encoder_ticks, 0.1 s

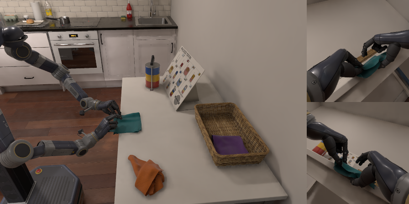R joints 33 39 -105 54 61 56 -11, 596 -17 855, 81 50 -31, 27 16 95, 54, tips 15 12 125, 24 81 125, 6 80 125, -10 40 67, -21 39 60. L joints 48 42 -110 72 69 34 -21, 592 45 856, 73 -43 -53, -46 27 -85, 0, tips 15 -39 125, 26 -49 125, 5 -50 126, -10 -43 56, -22 -42 51. Torso joints 590. Base. Camera 713 -945 1604, 7 83 -55, 100 -8 0
2424,2486,853,2663,2742,2689,1928,54,15,12,125,24,81,125,6,80,125,-10,40,67,-21,39,60,2593,2531,800,2862,2833,2439,1807,0,15,-39,125,26,-49,125,5,-50,126,-10,-43,56,-22,-42,51,590,0,0,2048

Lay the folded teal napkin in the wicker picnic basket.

2475,2500,838,2729,2754,2613,1899,48,15,16,125,24,78,125,6,77,125,-10,40,66,-21,39,59,2592,2531,800,2862,2833,2439,1806,0,17,-63,116,21,-39,122,5,-39,120,-10,-44,55,-21,-41,51,590,0,0,2048
